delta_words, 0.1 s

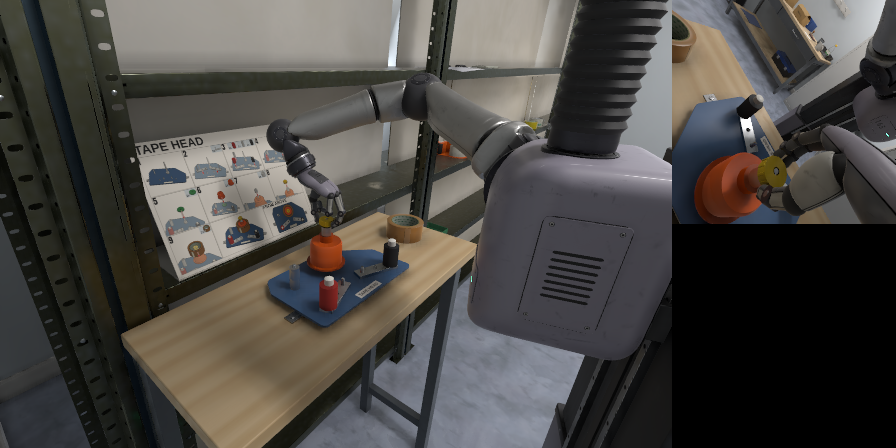R -15 326 743, 1 100 -1, 89 -1 -45, 31, tips 13 17 105, 20 61 106, 5 61 105, -8 34 56. Base. Camera 1370, 1 41 91, 100 -2 0

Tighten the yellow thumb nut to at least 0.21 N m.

R right 1 away 1 cw 6 close 9t500505500i500494500m500495500r500500499 B500500500
